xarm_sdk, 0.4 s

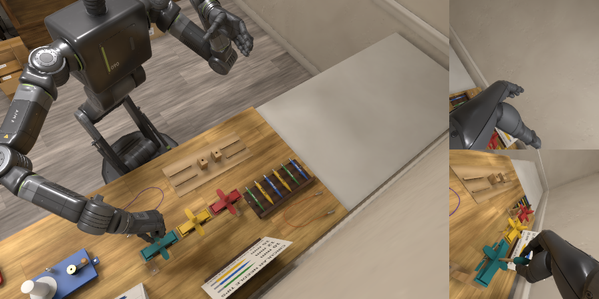R 582 -366 224, 46 -13 -88, 27 96 0, 6, tips 16 30 124, 16 58 126, 7 45 63, -11 43 56, -22 42 51. L 442 98 590, 51 -86 1, -86 -51 4, 96, tips 15 12 123, 21 -106 124, 4 -106 125, -13 -107 122, -28 -104 102. Base. Camera 801 -465 1142, -24 45 -86, 78 61 10
right.set_servo_cartesian([581.6, -365.6, 224.1, -179.9, 28.5, 164.5])
right.set_gripper_position(55)
right.move_thumb(15.9, 30.3, 124.2)
right.move_index(16.5, 57.6, 126.0)
right.move_middle(6.7, 45.3, 62.6)
right.move_ring(-10.6, 42.7, 56.0)
right.move_little(-22.2, 42.1, 50.6)
left.set_servo_cartesian([442.3, 98.0, 589.6, 73.3, -87.4, 47.3])
left.set_gripper_position(850)
left.move_thumb(15.0, 12.0, 123.1)
left.move_index(21.1, -105.6, 124.2)
left.move_middle(4.0, -106.2, 125.3)
left.move_ring(-12.6, -106.9, 121.5)
left.move_little(-28.2, -104.4, 102.2)
base.move(0.0, 0.0, 0.0)

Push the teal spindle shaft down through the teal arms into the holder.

right.set_servo_cartesian([580.9, -366.1, 179.0, -179.9, 28.6, 164.6])
right.set_gripper_position(0)
right.move_thumb(17.1, 46.3, 119.6)
right.move_index(18.8, 41.3, 120.0)
right.move_middle(6.7, 44.5, 63.0)
right.move_ring(-10.8, 43.0, 55.9)
right.move_little(-21.9, 42.1, 50.5)
left.set_servo_cartesian([442.1, 98.3, 589.7, 71.6, -87.4, 49.0])
base.move(-0.1, 0.2, 0.0)
